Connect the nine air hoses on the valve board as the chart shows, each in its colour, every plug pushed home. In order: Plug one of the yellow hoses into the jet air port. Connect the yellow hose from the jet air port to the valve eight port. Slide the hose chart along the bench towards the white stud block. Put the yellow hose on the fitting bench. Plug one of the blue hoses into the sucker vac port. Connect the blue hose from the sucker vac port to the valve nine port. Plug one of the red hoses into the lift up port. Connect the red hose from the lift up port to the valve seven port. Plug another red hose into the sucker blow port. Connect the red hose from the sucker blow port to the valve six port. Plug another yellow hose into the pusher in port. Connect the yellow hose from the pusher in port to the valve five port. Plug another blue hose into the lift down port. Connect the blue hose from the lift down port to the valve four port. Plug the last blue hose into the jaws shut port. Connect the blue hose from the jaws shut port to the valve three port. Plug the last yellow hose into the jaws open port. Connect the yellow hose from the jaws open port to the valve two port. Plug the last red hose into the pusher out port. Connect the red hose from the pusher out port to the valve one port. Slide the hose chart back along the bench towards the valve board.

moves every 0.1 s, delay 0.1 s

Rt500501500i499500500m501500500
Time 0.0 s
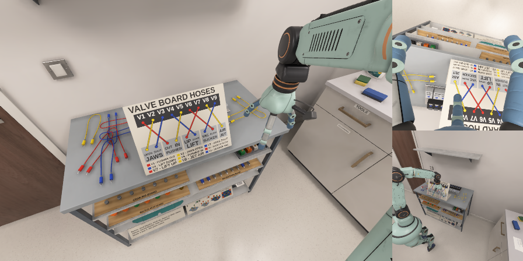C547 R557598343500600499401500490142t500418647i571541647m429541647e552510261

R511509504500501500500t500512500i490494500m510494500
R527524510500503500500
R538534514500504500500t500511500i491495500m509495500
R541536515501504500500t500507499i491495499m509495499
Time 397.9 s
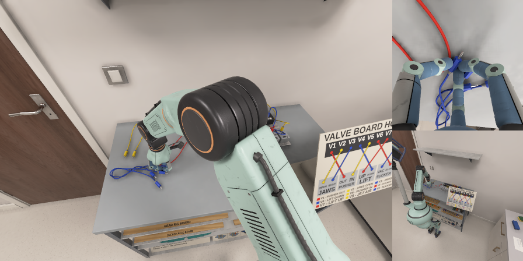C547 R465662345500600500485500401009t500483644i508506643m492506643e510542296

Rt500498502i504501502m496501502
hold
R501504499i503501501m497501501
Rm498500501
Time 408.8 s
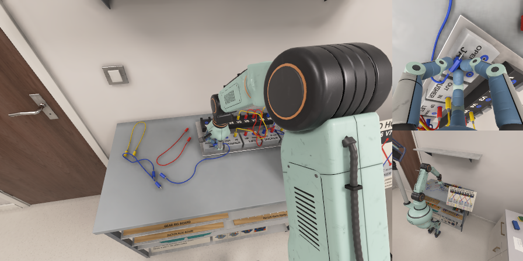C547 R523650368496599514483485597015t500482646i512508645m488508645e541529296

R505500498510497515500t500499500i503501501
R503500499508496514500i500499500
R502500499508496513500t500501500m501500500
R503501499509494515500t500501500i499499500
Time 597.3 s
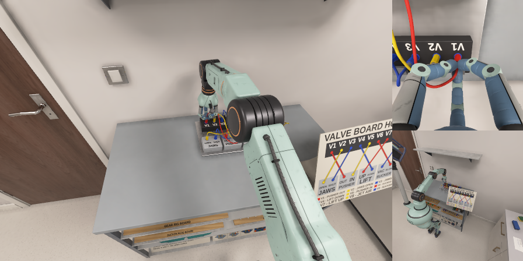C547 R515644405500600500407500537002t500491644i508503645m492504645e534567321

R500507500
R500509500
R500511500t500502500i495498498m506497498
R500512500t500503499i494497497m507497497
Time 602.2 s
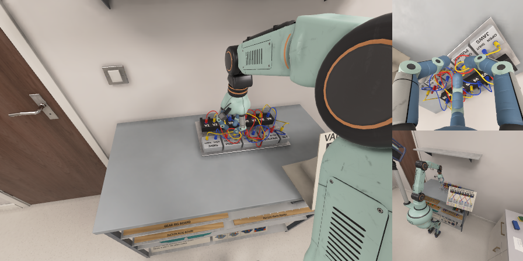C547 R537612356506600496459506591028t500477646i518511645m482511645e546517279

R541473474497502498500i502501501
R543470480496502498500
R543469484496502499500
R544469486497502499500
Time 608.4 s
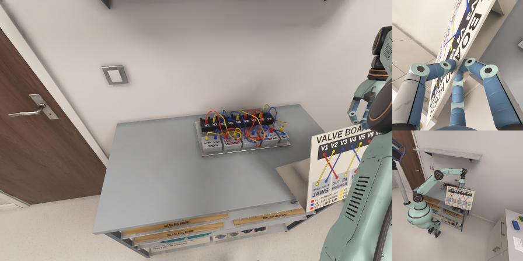C547 R639601349507593463486538592000t500490644i506502645m496503645e588542299

R460500499500505501500
R460500498500503501500
R460499498500502500500
R460499498
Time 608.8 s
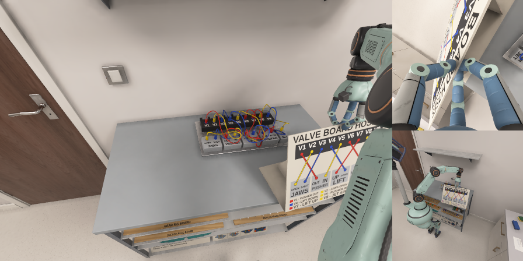C547 R621601348504593463491538592000t500490644i506502645m496503645e579533296

R460500498500501501500
R461500499
R461500499500502501500
R460500498
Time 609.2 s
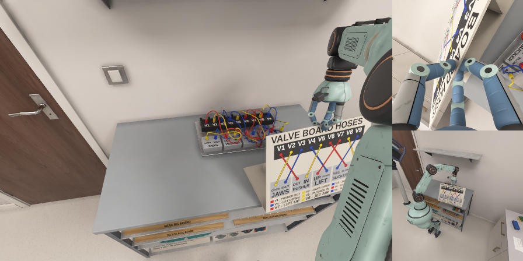C547 R604601348504593463492538592000t500490644i506502645m496503645e570527292

R460500498
R460500498500501501500
R460500498
R460500498500501501500
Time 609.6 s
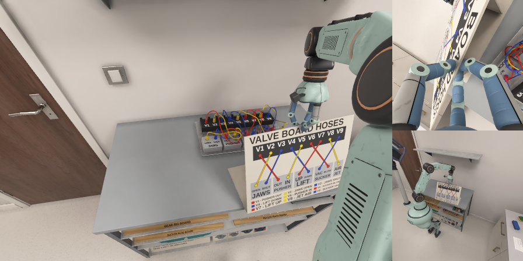C547 R587601347503593463494537593000t500490644i506502645m496503645e563523289

R461500498500502500500
R461500499
R460500499500501501500
R460501498500501501500
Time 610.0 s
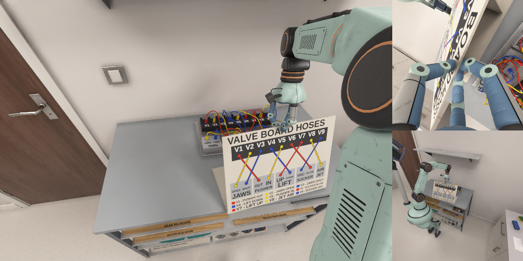C547 R570601346503593463495538593000t500490644i506502645m497503645e557521286

R460501498
R460501498500502501500
R460501498
R460501498
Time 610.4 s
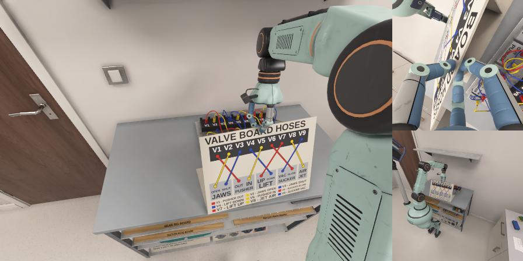C547 R553601345503593462497538593000t500490644i506502645m497503645e552520285

R460501498500501501500
R466501499
R482501500
hold
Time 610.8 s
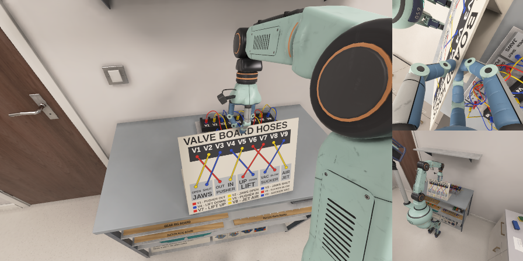C547 R537601345502593462497538593000t500490644i506502645m497503645e547520285

hold
R501501501500502500500
R501501502500504500500
R502501502500505501500
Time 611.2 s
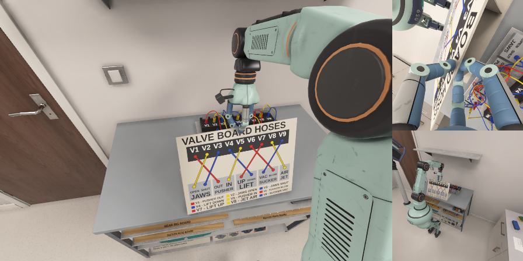C547 R537601345502593462499538593000t500490644i506502645m497503645e546520285

R502501502500505501500
R502501503500505500500
R502501503500504500500i468484471
hold
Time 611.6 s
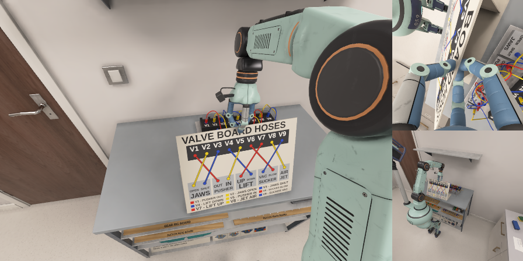C547 R537601346498592462505538592000t500490644i507501645m497503645e547521286

R501501501501499500500
hold
hold
Rt500519489i474487480m523485479
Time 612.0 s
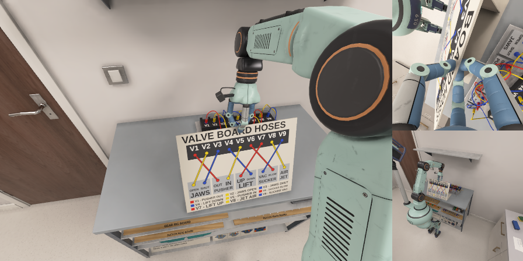C547 R537601346499593463504537593000t500489645i507502645m497504645e547521285

Rt500507497i490495494m509494494
Rt500499500i501500500m499500500
Rt500497500i502501500m497501500
Rt500495500i504502500m496502500
Rt500482500i515510500m482509500
R501500500t500479501i514510501m478511501
Rt500487501i512509501m483508501
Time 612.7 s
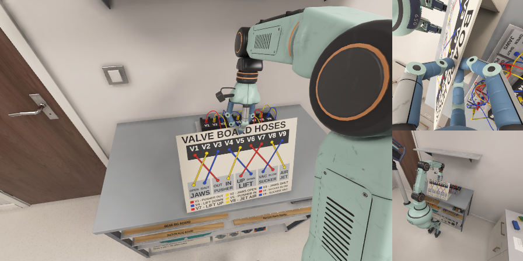C547 R537602346499593463505537593012t500482645i512504646m492507645e547521285

Rt500499501m492504501
Rm499500500
Ri501501500
hold
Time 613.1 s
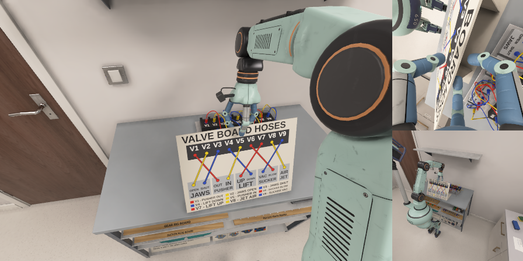C547 R537601346499593463505537593040t500471646i524513647m476514646e547521285

hold
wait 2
R500496502
R500491503
R501483506
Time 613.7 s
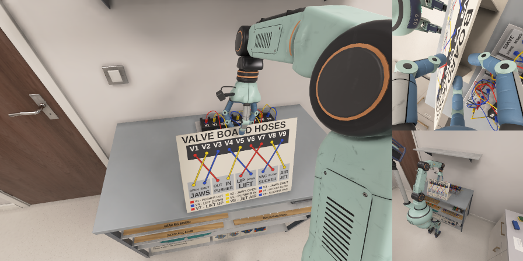C547 R537600346499593463505537593040t500472647i524513647m476514646e547521285

R501477509
R500478509
R500483507
R500490504
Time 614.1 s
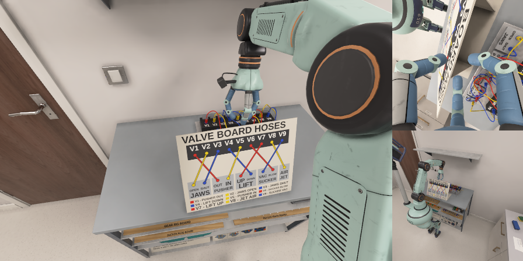C547 R538591350498593463505537593040t500472647i524513647m476514646e547522287

hold
hold
hold
R503490480507497501500t500490500i509506500m491505500
R506479459514493501500
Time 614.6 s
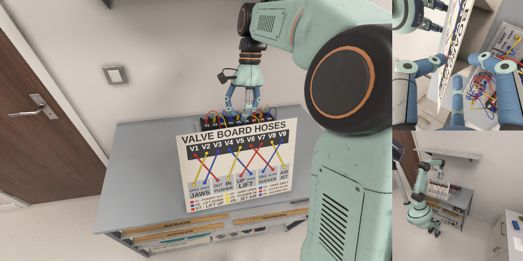C547 R538590350499593464504536593040t500472647i524513647m476514646e547522287

R508473448517492501500i508505500
R508474449517492501500
R508475453516492500500
R507477456515492500500
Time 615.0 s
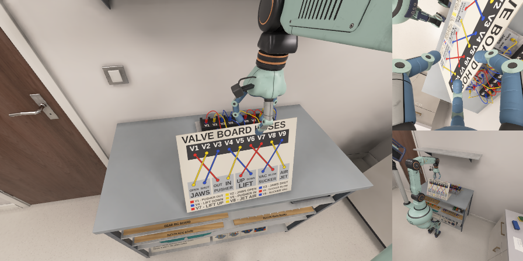C547 R541579329500599489492511599060t500462647i533519647m467519646e550508255

R504486472509495500500
R502495490503498500500
R500500502
hold
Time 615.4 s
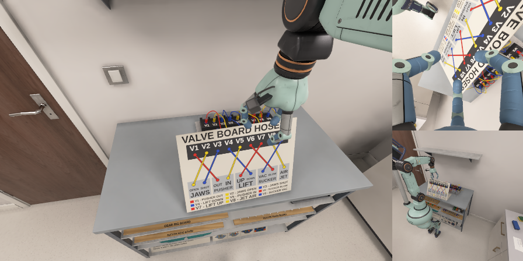C547 R543574320500600501486500599060t500462647i533519647m467519646e553506233

hold
hold
R500499499
hold
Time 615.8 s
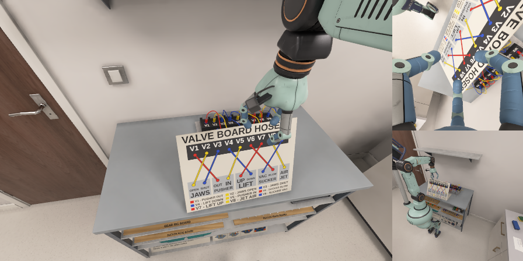C547 R542574320500600500486500599060t500462647i533519647m467519646e553506234

hold
hold
hold
hold
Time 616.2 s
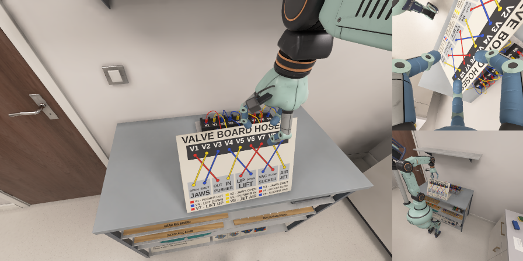C547 R542574320500600500486500599060t500462647i533519647m467519646e553506233

hold
hold
hold
hold
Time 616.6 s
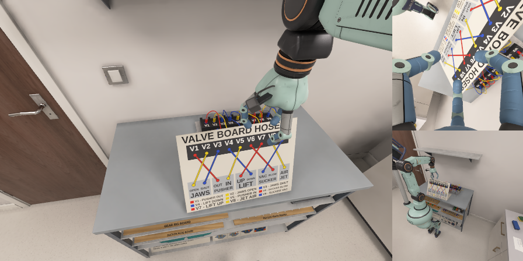C547 R542574320500600500486500599060t500462647i533519647m467519646e553506233

done
